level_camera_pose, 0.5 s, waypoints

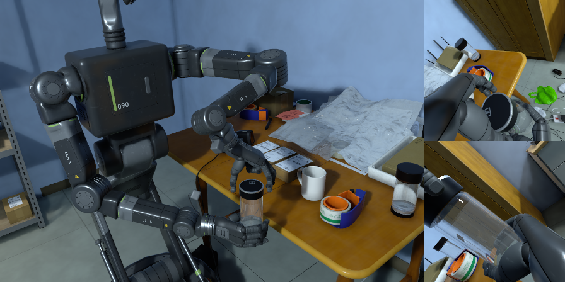R 102 651 834, 91 4 40, 41 0 -91, 22, tips 16 24 122, 21 66 123, 4 57 123, -13 61 120, -27 85 110. L 72 528 821, -1 100 0, -100 -1 -1, 80, tips 15 1 125, 23 -94 126, 6 -94 126, -10 -41 63, -21 -38 58. Camera 725, -3 42 91, 100 7 0
R525663459591504540541500409022t500500500i500500500m500500500r500500500l500500500 L518632455499600500400499499080t500500500i500500500m500500500r500500500l500500500

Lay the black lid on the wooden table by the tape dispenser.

R525663459591504540541500409007t502529491i500491498m500491497r501495498 L518632455499600500452500587080m500499500r500501502l500499502
